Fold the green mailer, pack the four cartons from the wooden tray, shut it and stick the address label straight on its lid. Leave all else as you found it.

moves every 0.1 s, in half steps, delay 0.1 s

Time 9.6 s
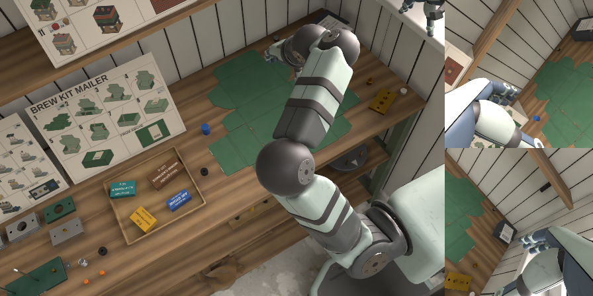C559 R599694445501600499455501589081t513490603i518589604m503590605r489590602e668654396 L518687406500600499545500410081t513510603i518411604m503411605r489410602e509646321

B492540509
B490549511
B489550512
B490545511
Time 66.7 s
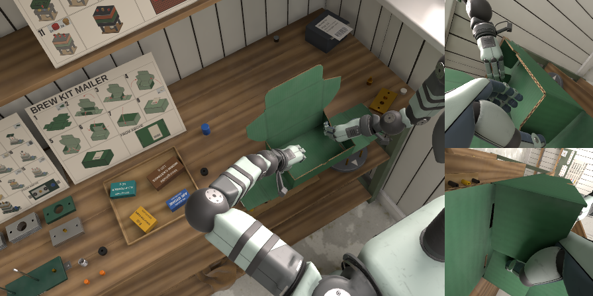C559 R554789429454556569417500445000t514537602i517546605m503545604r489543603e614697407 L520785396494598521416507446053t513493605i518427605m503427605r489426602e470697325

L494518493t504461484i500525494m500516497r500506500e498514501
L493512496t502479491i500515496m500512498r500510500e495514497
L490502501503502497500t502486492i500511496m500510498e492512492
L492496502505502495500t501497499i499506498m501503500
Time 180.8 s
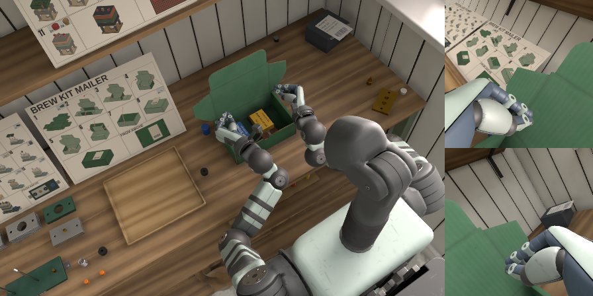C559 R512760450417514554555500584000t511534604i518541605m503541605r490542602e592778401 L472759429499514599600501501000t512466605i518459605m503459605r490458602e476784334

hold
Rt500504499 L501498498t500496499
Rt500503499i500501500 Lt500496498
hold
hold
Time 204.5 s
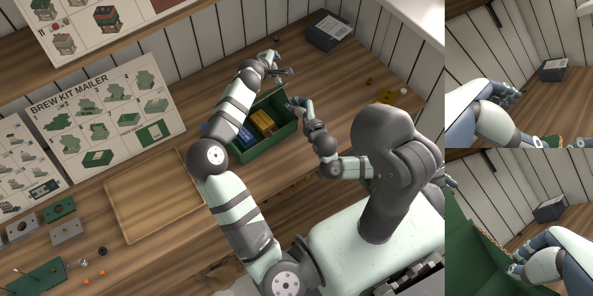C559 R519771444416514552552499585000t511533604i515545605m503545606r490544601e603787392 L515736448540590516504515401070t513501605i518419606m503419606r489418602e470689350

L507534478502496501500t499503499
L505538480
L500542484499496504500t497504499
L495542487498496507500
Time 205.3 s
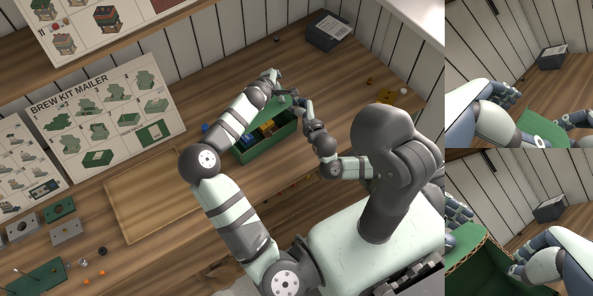C559 R519771444416514552552499585000t510533604i515544605m503545606r490543601e603787392 L515750442535592517509515401073t515504605i518419606m503419606r489418602e466692349

L486534502491496515500t498494500i500504500m500504500r501505500
L488528501489498521500t499491501i500505500m500506500r500506500
L490520501504498522500t499489500i500508499m500508499r500509500
L488514501520498522500t498500500i500498500m500505500r500505500
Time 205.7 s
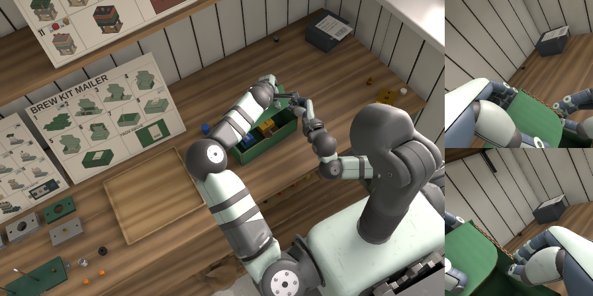C559 R519771445416514552552499585000t511533604i515544605m503545605r490543601e603787392 L512757443524596512510510401069t515503604i518421606m503422606r490422602e471692353

L491508498516498514500m500505500r500505500
L495504497t497499500i500502500m500500501r500504500
Lt498488501i500508500m500501500
hold
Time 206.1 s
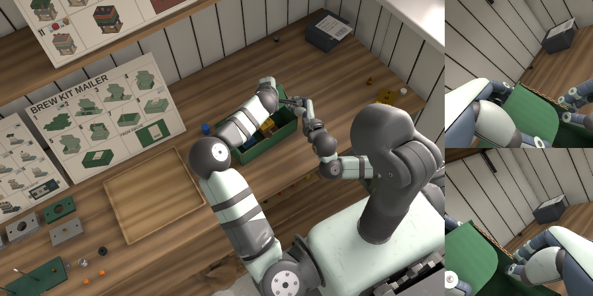C559 R519770445416514552552499585000t511533604i515544605m503545605r490543601e603787392 L511759443514597521510520402066t515503604i518421606m503428605r490429602e472691353

hold
Lt499492500i499505500
Lt499494500i499506500
hold
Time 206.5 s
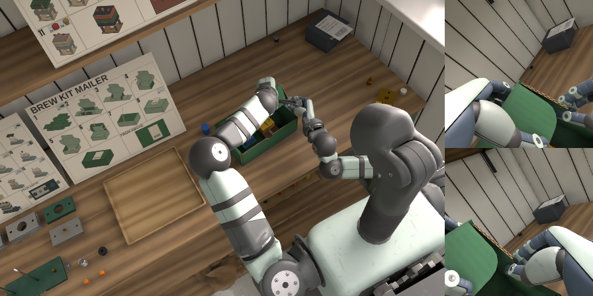C559 R519770445416514552552499585000t511533604i515544605m503545605r490543601e603787392 L510759443514597521510520402059t514498605i518424605m503428605r490431602e472691353

Rt503514495i501489496m501495498 Lt499494500i500506500m500501500r500501500
Rt501505499i501496499m500498500 Lt499493500
Rt500499500i500501500m500501500
Rr500501500 Li500507500m500502499r500501500
Rt500500499i499501499m500501499r500502500 Lt499493500
Rt500500499m500501500
Rt500498500i499503500m500503500r500504500
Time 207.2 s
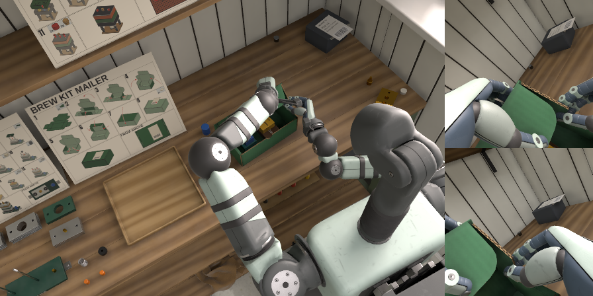C559 R519771444415514551552499585003t511531605i515546605m503546605r490545601e603787392 L510759443514597521510520402057t515497605i518425605m503429605r490432602e472691353

Rt500493500i500507500m500507500r500507501
Rt501493500i502507500r500508501
Rt501496500
Rt501499500i502502500
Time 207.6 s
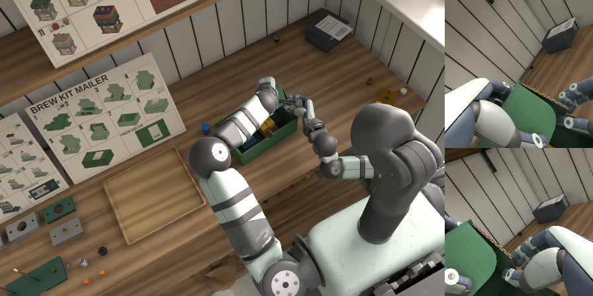C559 R519771444415514551552499586015t511525604i515553605m503553605r490552601e603787392 L510759443514597521510520402056t515496605i518425605m503430605r490432602e472691353

hold
R503498495t501500500i501501500m500501500r500502501
R513498478e506514482
R530496465t500499500i501502500m500502500e513526463
R553484480t500496500i500504500m501504500r500504500e534522464
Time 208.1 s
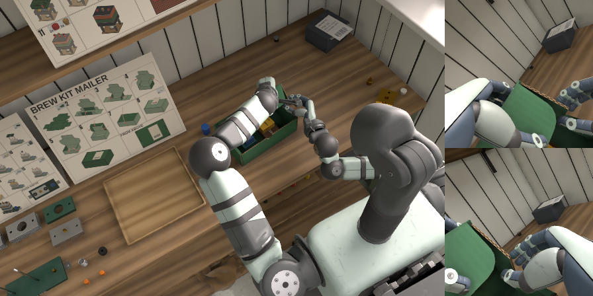C559 R520771443415514551552499586017t513525604i517554605m503554605r490555602e604788390 L510759444514597521510520402056t514496605i518425605m503430604r490432602e472691353

R566468506502500499500t500498500i500501500m501502500r500502500e557498489 L501502496502500501500
R554470517506498490500t500496500i500503500m500503500r500503500 L501510487510500506500
R534478520513496480500t500498500 L500522477518498512500
R517484518518494473500 L502526475520496513500
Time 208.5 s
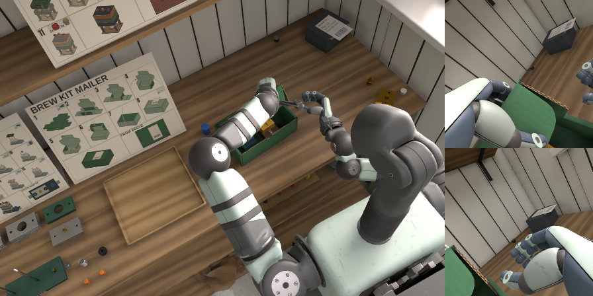C559 R532766443415516551551497586023t512522604i517557605m504557606r490557602e614789387 L511760443513596524510523403055t515495605i518425605m503430604r490432602e471691352

R510488514519492468500 L502528477522496513500
R505488513519492468500 L503530479522498513500
R506490517519492470500 L503530481521496511500e504522515
R513490526519492468500 L502530483521496511500
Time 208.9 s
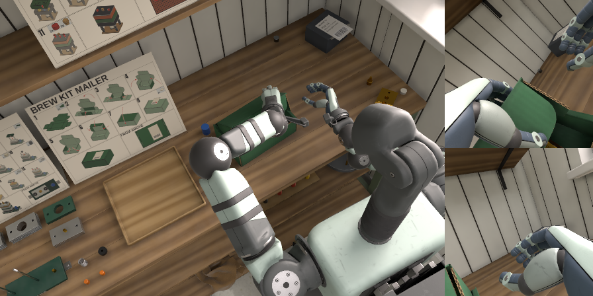C559 R536764447418528550543474586026t512520604i518559605m503559606r490559603e624781393 L512765439503591540509540409054t515494605i518425605m503429604r490432602e472692353

R519492534520494468500e552450515 L502530483521496511500t499497500i499505500
R527496547521494470500e554444511 L504528484515496509500t500499500i500502500
R531498556519492468500e559430513 L505524486507498504500t500501500i500499500m500499500
R535500561519492468500e552424515 L502514491m500501500
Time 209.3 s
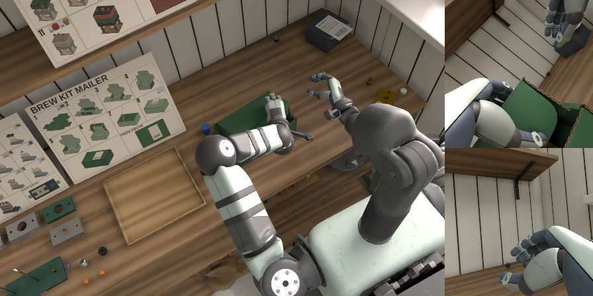C559 R540763455423539551530452582026t512520604i518559605m503559606r490559603e635770396 L513770436495584553508554416055t516494605i518425605m503429604r490432602e474696357

R537500563519492468500e538436511 L498506494t499499500i500501500m500501500
R539500562519492468500e528454503 Lt496497500i499504501m500500501
R539500562519492468500 Lt496491500i499507501m500502501
R537500563519494468500
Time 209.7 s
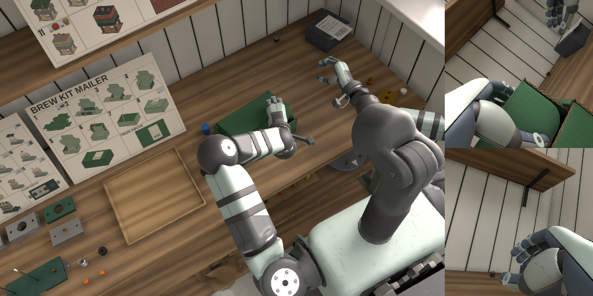C559 R549764470431549553511435575026t512520604i518559605m503559606r490559603e644756399 L513772435494584555508555417059t517497605i518423605m503427605r490432602e474698358

R537502563520494468500 L498502499m500503500r500501500
R545506563520492468500 Lt498494500r500502500
R554512562519492468500 Lt499494500r500501500
R564518562519494470500 Lm500503500
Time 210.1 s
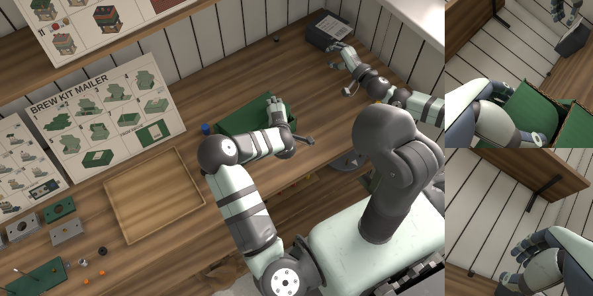C559 R558765485441557557490424564026t512520604i518559605m503559606r490559603e646750400 L513772435494584555508555417056t515494605i517424605m503427605r490432602e475698358

R572522562519494470500e497500503 Lt500494500i500506500
R576524561519494468500
R570530562519494470500
R542540565513496480500
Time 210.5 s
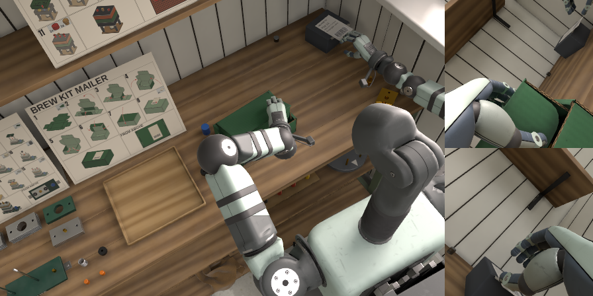C559 R574771500451561563468421552026t512520604i518559605m503559606r490559603e646749401 L513772435494584555508555417055t515494605i518425605m503428605r490432602e474698358

R510552561507498488500 Lm500502500
R497534536 Lm500501500
Lt500496500i500504500
Lt500497500
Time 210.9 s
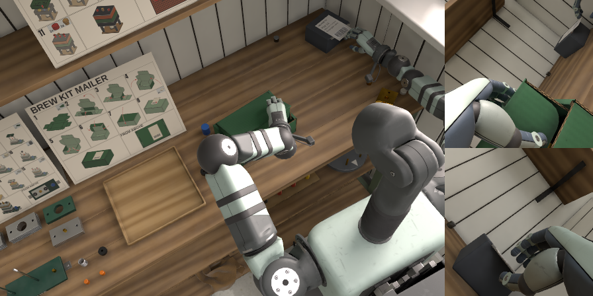C559 R579780513456561566458421545026t512520604i518559605m503559606r490559603e635753406 L513772436494584555508555417055t515494605i518425605m503428605r490432602e474698358

R501498496 Lt500498500i500503500
Lt499499500i500503500m500500499
Li500502500m500500499
L497500497t499499500m500501500
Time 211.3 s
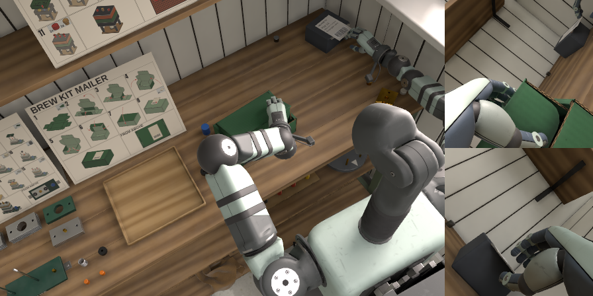C559 R580780512456561566458421545026t512520604i518559605m503559606r490559603e635753406 L513772435494584554508555417056t516495605i518425605m503428605r490432602e474698358

L493500487491500498500t500499500i500501500m500500501
L488500478483500498500t500501500i500499500r500499500
L487498473479500497500m500499500r500499500
L488500470477500498500m500501500
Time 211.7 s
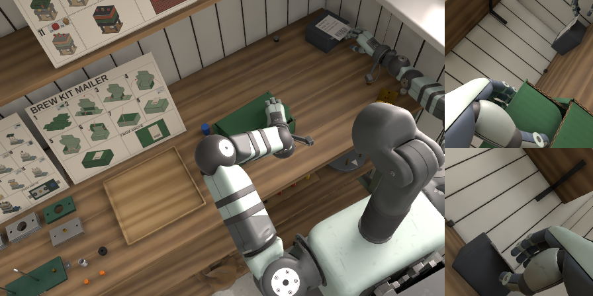C559 R580780513456561566458421545026t512520604i518559605m503559606r490559603e635753406 L512772433495587549508549413060t517497605i518423605m503426605r490431602e473696356

L489502472479500497500t499499500i500501500m500501500
L491506475479502499500t499501500i500499500m500499500r500498500
L495514481479508499500t499505500i500496500m500495500r500492500
L496520485481512499500t498505500i499496501m500495500r500489500
